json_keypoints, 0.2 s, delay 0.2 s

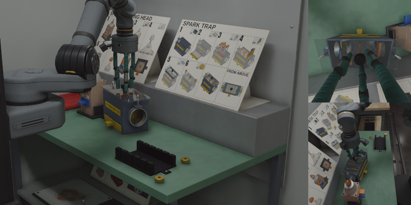R 556 144 164, 0 1 -100, -47 88 1, 44. Camera -563 -1228 625, 65 70 -29, 73 -68 1
{"arm": {"points": [556.3, 142.9, 283.7, 570.8, 115.5, 163.5, 541.1, 171.9, 163.9]}}

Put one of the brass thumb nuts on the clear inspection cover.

{"arm": {"points": [556.5, 143.1, 294.1, 571.0, 115.7, 173.9, 541.3, 172.0, 174.3]}}
